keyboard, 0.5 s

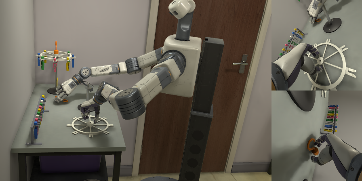R -402 728 1646, -74 67 5, -6 0 -100, 44, tips 15 18 124, 23 76 125, 7 77 125, -10 40 66, -21 39 60. L -166 705 1368, 0 100 0, 82 0 -57, 47, tips 15 -16 124, 24 -78 125, 6 -78 125, -10 -40 66, -21 -39 60. Base. Camera 748, 3 36 93, 100 -10 0

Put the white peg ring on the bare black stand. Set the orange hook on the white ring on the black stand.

L> f14 index 0 1 0
